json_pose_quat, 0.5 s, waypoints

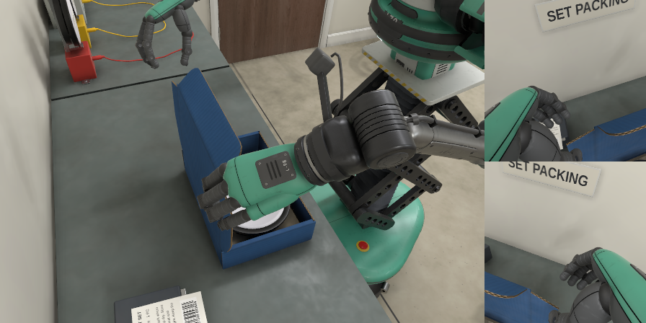R 659 -31 277, 13 45 -88, 99 -4 12, 45, tips 15 17 124, 21 77 125, 4 77 126, -13 77 122, -28 79 109. L 669 333 276, 9 -45 -89, -99 2 -11, 45, tips 15 -17 124, 21 -77 125, 4 -77 125, -13 -78 122, -27 -79 109. Base. Camera 797 648 687, -28 -64 -72, -92 40 1
{"right": {"position": [0.659, -0.031, 0.277], "rotation": [0.120, -0.690, -0.682, -0.209], "gripper": 0.045, "thumb": [0.015, 0.017, 0.124], "index": [0.021, 0.077, 0.125], "middle": [0.004, 0.077, 0.126], "ring": [-0.013, 0.077, 0.122], "little": [-0.028, 0.079, 0.109]}, "left": {"position": [0.669, 0.333, 0.276], "rotation": [0.127, 0.671, -0.702, 0.200], "gripper": 0.045, "thumb": [0.015, -0.017, 0.124], "index": [0.021, -0.077, 0.125], "middle": [0.004, -0.077, 0.125], "ring": [-0.013, -0.078, 0.122], "little": [-0.027, -0.079, 0.109]}, "base": [0.000, 0.000, 0.000]}

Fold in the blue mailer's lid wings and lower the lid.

{"right": {"position": [0.664, -0.027, 0.267], "rotation": [0.168, -0.696, -0.675, -0.180]}, "left": {"position": [0.674, 0.330, 0.266], "rotation": [0.174, 0.677, -0.695, 0.168]}}
